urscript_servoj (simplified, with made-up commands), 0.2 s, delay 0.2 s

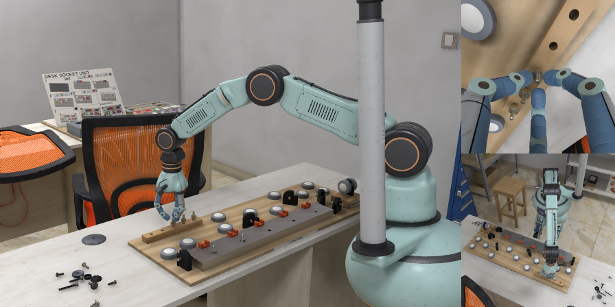R joints -23 59 62 -4 52 25, 581 252 70, 1 -1 -100, 100 0 1, 15, tips 0 -16 147, 14 8 146, -13 8 146. Torso joints 284. Base. Camera -651 1129 748, 71 -64 -30, -67 -75 2
servoj([-0.3976, 1.0238, 1.0848, -0.0753, 0.9110, 0.4426])
rq_move(227)
set_thumb([0.000, -0.016, 0.147])
set_index([0.014, 0.008, 0.146])
set_middle([-0.013, 0.008, 0.146])
set_torso([0.284])
set_base([0.000, 0.000, 0.0000])

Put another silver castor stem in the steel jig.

servoj([-0.3968, 1.0401, 1.0806, -0.0761, 0.8976, 0.4427])
set_thumb([0.000, -0.015, 0.146])
set_index([0.013, 0.008, 0.146])
